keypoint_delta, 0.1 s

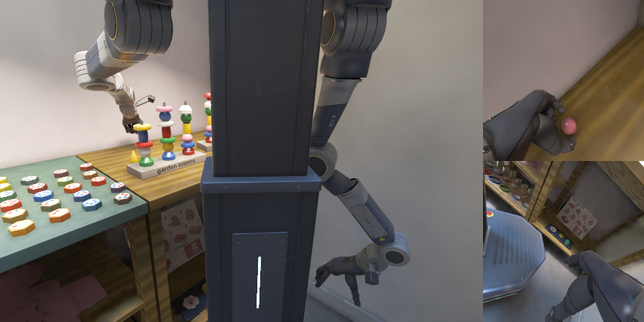R 300 625 599, 0 100 0, -80 0 60, 96, tips 15 -12 123, 21 106 124, 4 106 125, -13 107 122, -28 104 102. L -465 284 1153, 18 98 10, 48 0 -88, 34, tips 15 -13 124, 15 -80 125, 7 -43 74, -10 -40 66, -22 -39 60. Base. Camera 1172, 0 32 95, 100 -1 0

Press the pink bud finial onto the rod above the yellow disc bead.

R500500500500500500500500500 L500511501493500510505500487t500491500i500512500m500500500r500500500l500500500 B500500500
